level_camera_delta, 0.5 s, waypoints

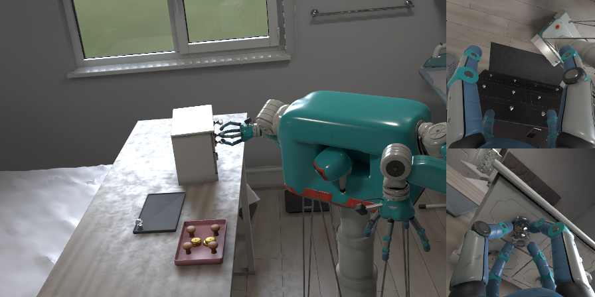R -95 888 2117, -100 -1 -7, -8 14 99, 33, tips 0 -23 122, 23 0 123, 0 23 122, -23 0 122. L 341 793 1120, 2 100 -1, -82 2 58, 126, tips 0 73 123, 73 0 123, 0 -73 123, -73 0 123. Base. Camera 1065, -4 41 91, 99 11 0

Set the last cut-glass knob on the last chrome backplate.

R509500501500500500513t500494501i507500500m500507501r494500501 L500500500t500500500 B500500500
